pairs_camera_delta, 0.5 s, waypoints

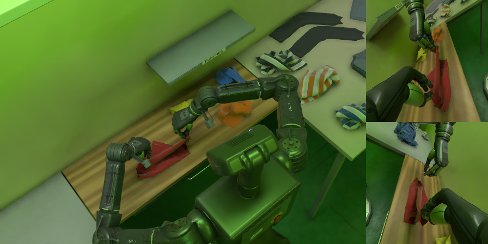R 3 50 1761, 6 55 83, -97 22 -8, 0, tips 15 41 125, 23 50 125, 6 46 125, -11 43 56, -22 42 51. L -149 140 1716, 6 55 84, -47 75 -46, 5, tips 16 -37 124, 25 -58 127, 6 -57 126, -10 -41 62, -22 -40 56. Base. Camera 2433, -5 -55 -83

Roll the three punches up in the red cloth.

R: position x=+0 y=+0 z=+0 thumb thumb_x=+3 thumb_y=+25 thumb_z=-11 index index_x=-3 index_y=-12 index_z=-5 middle middle_x=-2 middle_y=-9 middle_z=-5 ring ring_x=+0 ring_y=+0 ring_z=+0 little little_x=+0 little_y=+0 little_z=+0 | L: position x=+3 y=-33 z=+50 rotation rx=+1.5 ry=+3.0 rz=+3.6 grip=+44 thumb thumb_x=-1 thumb_y=+23 thumb_z=+0 index index_x=-1 index_y=-21 index_z=-2 middle middle_x=+0 middle_y=-21 middle_z=-1 ring ring_x=+0 ring_y=+1 ring_z=+3 little little_x=+0 little_y=+0 little_z=+2 | base forward=+0 left=+0 turn_left=+0.0
